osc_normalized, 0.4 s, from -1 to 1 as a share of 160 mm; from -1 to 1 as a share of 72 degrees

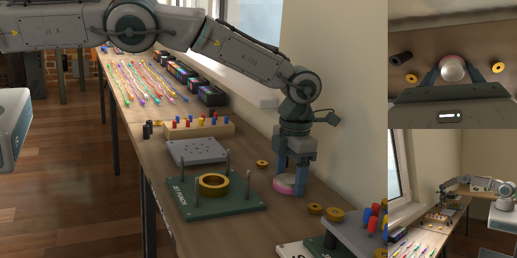R 743 -195 13, 0 0 -100, 3 -100 0, 73. Base. Camera 327 -883 428, 25 90 -35, 96 -26 2

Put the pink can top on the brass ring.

[0.002, -0.001, 0.000, 0.000, 0.000, 0.000, -0.22, 0.000, 0.000, 0.000]
